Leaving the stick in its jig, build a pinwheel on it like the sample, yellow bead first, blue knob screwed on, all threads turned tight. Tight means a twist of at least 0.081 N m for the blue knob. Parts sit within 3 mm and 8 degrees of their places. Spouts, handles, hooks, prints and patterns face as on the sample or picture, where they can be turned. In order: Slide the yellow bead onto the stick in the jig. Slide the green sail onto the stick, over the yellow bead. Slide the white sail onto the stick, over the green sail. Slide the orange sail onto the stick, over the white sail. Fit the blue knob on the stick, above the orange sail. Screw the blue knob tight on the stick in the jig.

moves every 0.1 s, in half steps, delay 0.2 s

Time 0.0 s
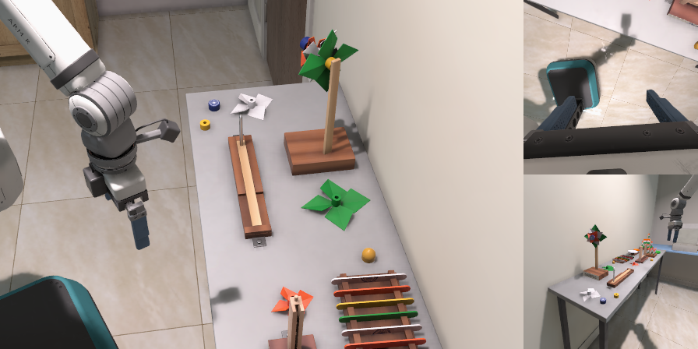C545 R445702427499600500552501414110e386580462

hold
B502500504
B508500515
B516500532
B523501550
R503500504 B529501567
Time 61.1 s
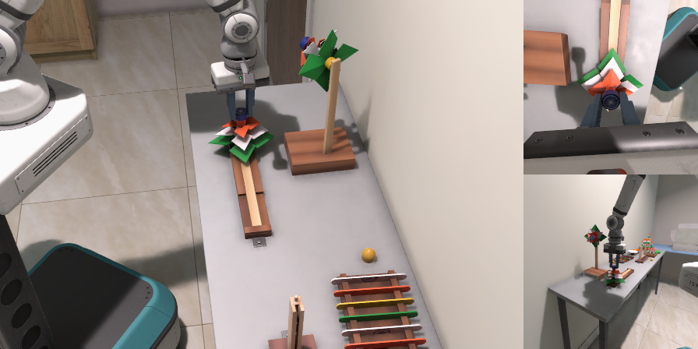C545 R488734530499600500400499500027e441595524

R502500501501608498500
R502500501501608498500
R500500500501602498510
R500500500501568498509
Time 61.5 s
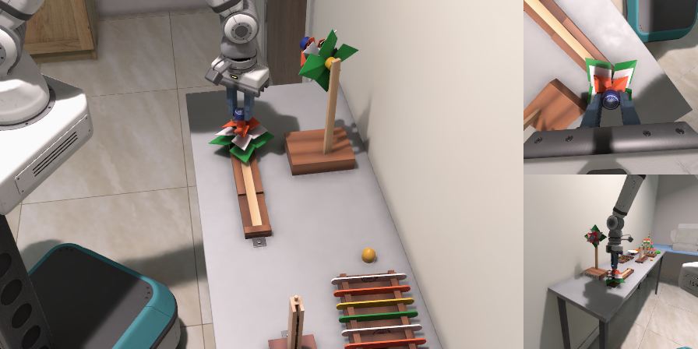C545 R488734530499600500431499573027e441595524

R500500500501530498500
R500500500
R500500500498502499500
hold
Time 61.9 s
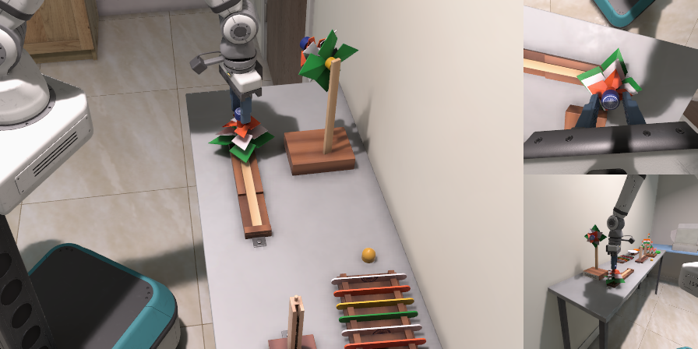C545 R488734530500600501458499591036e440595524

R500500500
hold
hold
R500500500500454500500
R500500500500410500500
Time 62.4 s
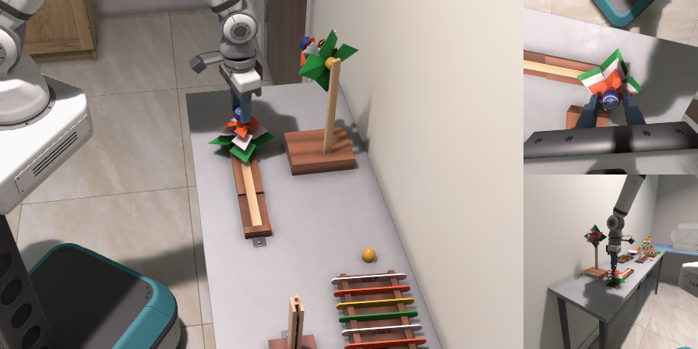C545 R488734530500600500458500591036e440595524

R500500500500392500500
R500500500500392500500
R500498500500392500500
R500498500498390499500
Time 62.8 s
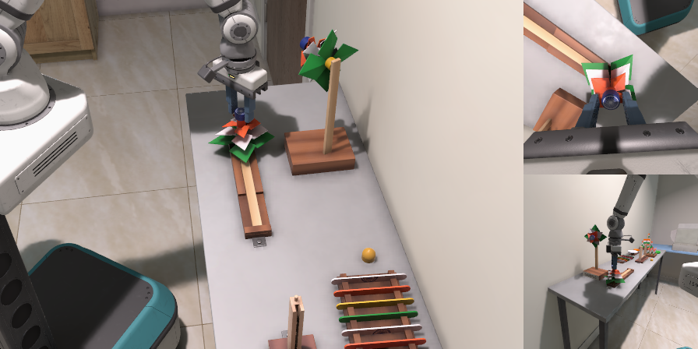C545 R488734530500600500408500540036e440595524

R500500500498390499500
R500500500500392500500
R500500500500392500500
R500498500500390500500
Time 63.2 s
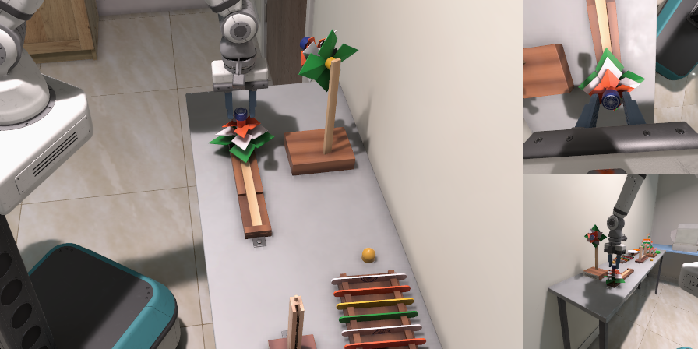C545 R488734530500600500408500461036e440595524

R498500499498390499500
R501500498498392499500
R500500500500392500500
R500498500500390500500
